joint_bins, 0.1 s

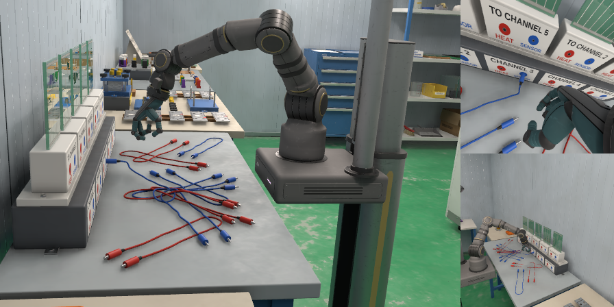R joints -52 40 -73 106 58 55 -11, 495 1 93, -25 37 -90, 83 -41 -39, 12, tips 14 22 91, 14 57 92, 5 36 62. Torso joints 536. Base. Camera 496 1406 439, -15 -95 -26, -99 15 5

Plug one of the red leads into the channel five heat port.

138 118 136 136 132 128 91 40 128 128 128 128 128 128 128 128 128 128 128 128 128
